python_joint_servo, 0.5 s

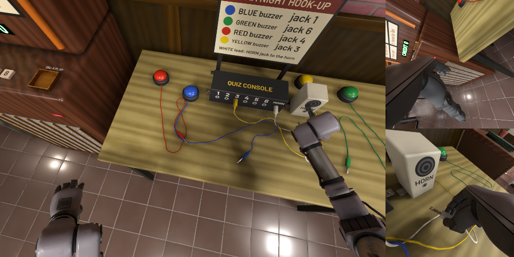R joints -5 38 95 8 -84 103, 400 -570 75, 19 14 -97, -8 -99 -15, 10, tips 15 34 124, 22 59 125, 5 59 125, -12 42 56, -28 40 51. L joints -28 15 133 -11 -67 1, 329 377 132, 4 40 -92, -100 7 -2, 96, tips 15 12 123, 26 -105 124, 5 -106 125, -16 -106 122, -40 -102 103. Torso joints 617. Base. Camera 217 -14 819, 39 -9 -92, -24 -97 0
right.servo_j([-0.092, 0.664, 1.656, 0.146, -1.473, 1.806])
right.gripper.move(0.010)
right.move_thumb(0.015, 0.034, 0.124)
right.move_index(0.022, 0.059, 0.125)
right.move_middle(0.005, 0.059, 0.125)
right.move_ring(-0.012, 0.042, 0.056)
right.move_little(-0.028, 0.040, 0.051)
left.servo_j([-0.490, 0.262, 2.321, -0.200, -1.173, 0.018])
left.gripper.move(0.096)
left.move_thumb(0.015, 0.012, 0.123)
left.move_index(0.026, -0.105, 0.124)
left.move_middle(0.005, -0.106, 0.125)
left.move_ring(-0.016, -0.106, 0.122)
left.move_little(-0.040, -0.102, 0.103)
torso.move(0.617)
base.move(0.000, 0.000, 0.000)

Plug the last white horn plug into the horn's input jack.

right.servo_j([0.191, 0.574, 1.287, 0.064, -1.516, 1.939])
right.gripper.move(0.000)
right.move_thumb(0.018, 0.061, 0.112)
right.move_index(0.021, 0.044, 0.119)
right.move_middle(0.005, 0.045, 0.118)
right.move_little(-0.027, 0.040, 0.051)
left.servo_j([-0.491, 0.263, 2.321, -0.199, -1.174, 0.019])
